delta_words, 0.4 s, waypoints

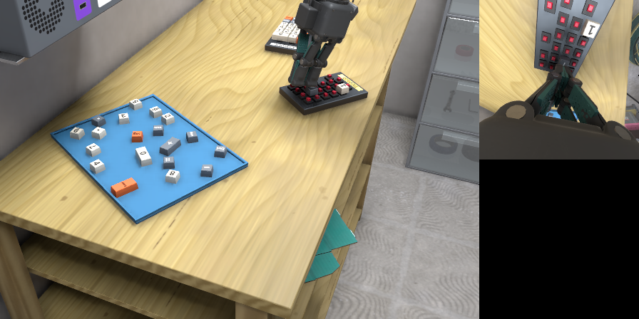R 123 478 875, -24 96 -11, 43 0 -90, 0. Camera 539, 1 61 79, 100 -1 0

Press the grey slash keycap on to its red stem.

R left 1 down 14 near 1
